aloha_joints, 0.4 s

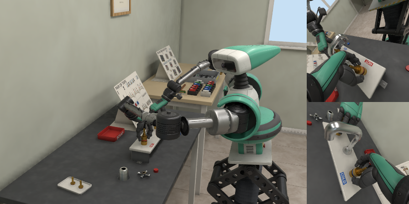R joints 135 49 -133 119 86 -34 30, 487 -103 107, -1 0 -100, 76 65 -1, 34, tips 15 22 124, 24 72 126, 6 71 126, -10 40 66, -21 39 59. L joints 101 42 -94 84 128 -79 -81, 490 108 110, 0 0 -100, 48 87 0, 34, tips 15 -22 124, 23 -71 125, 6 -72 125, -10 -40 66, -22 -39 60. Torso joints 219. Base. Camera -2 1510 812, 29 -90 -33, -95 -31 2
[1.755, 0.725, -1.641, 1.472, 2.231, -1.386, -1.408, 0.36, 0.015, -0.022, 0.124, 0.023, -0.071, 0.125, 0.006, -0.072, 0.125, -0.010, -0.040, 0.066, -0.022, -0.039, 0.060, 2.355, 0.859, -2.319, 2.076, 1.499, -0.585, 0.521, 0.36, 0.015, 0.022, 0.124, 0.024, 0.072, 0.126, 0.006, 0.071, 0.126, -0.010, 0.040, 0.066, -0.021, 0.039, 0.059, 0.219, 0.000, 0.000, 0.000]

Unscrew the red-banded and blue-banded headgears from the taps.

[1.767, 0.470, -1.670, 1.199, 2.213, -1.788, -1.987, 0.36, 0.015, -0.022, 0.124, 0.023, -0.071, 0.125, 0.006, -0.072, 0.125, -0.010, -0.040, 0.066, -0.022, -0.039, 0.060, 2.219, 0.769, -2.121, 2.158, 1.084, -1.096, 1.515, 0.36, 0.016, 0.022, 0.124, 0.024, 0.071, 0.126, 0.006, 0.071, 0.126, -0.010, 0.040, 0.066, -0.021, 0.039, 0.059, 0.219, 0.000, 0.000, 0.000]
